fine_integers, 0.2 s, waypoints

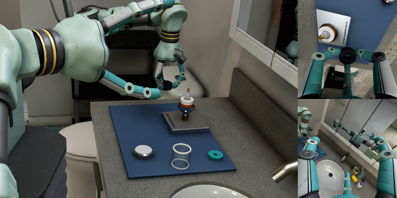R 395 -103 487, 71 70 -7, 70 -71 -1, 142, tips 0 -82 147, 71 41 147, -71 41 147. L 435 533 153, 0 -1 -100, -51 -86 1, 38, tips 0 27 146, 23 -13 147, -23 -13 146. Base. Camera 441 -700 675, -4 90 -43, 99 8 6
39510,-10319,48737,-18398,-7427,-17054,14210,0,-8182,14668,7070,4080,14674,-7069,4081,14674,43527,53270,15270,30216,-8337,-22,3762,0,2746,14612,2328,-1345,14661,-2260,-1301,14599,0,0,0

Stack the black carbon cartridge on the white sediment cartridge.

39541,-10321,48734,-18379,-7423,-17063,14210,0,-8180,14669,7068,4079,14675,-7068,4080,14675,49083,52330,17289,30264,-8342,7,2252,0,1723,14260,903,-556,14081,-996,-547,14046,-11,8,-1
